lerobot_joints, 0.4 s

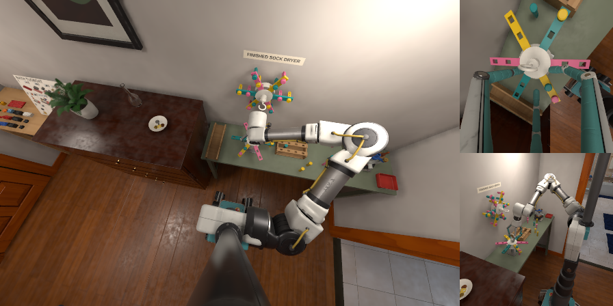R joints 127 25 -125 126 95 -59 -88, 512 -35 984, 19 -1 -98, -98 -1 -19, 59, tips 0 -35 199, 32 18 199, -31 18 199. Torso joints 354. Base. Camera 62 7 1853, 35 8 -93, 21 -98 0
{"j1.pos": 127.2, "j2.pos": 24.9, "j3.pos": -124.7, "j4.pos": 126.0, "j5.pos": 94.9, "j6.pos": -58.9, "j7.pos": -87.6, "grip.pos": 34, "thumb_x.pos": 0.0, "thumb_y.pos": -35.3, "thumb_z.pos": 199.4, "index_x.pos": 31.6, "index_y.pos": 18.4, "index_z.pos": 199.4, "middle_x.pos": -31.3, "middle_y.pos": 18.1, "middle_z.pos": 199.4, "t1.pos": 354.1, "forward.pos": 0.0, "left.pos": 0.0, "turn_left.pos": 0.0}

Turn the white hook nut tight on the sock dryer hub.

{"j1.pos": 128.4, "j2.pos": 29.1, "j3.pos": -126.6, "j4.pos": 129.0, "j5.pos": 93.4, "j6.pos": -58.9, "j7.pos": -88.7, "grip.pos": 36, "thumb_x.pos": 0.0, "thumb_y.pos": -39.6, "thumb_z.pos": 200.2, "index_x.pos": 31.8, "index_y.pos": 18.6, "index_z.pos": 199.5, "middle_x.pos": -31.5, "middle_y.pos": 18.2, "middle_z.pos": 199.4, "t1.pos": 353.9, "forward.pos": 0.1, "left.pos": -0.2, "turn_left.pos": 0.0}
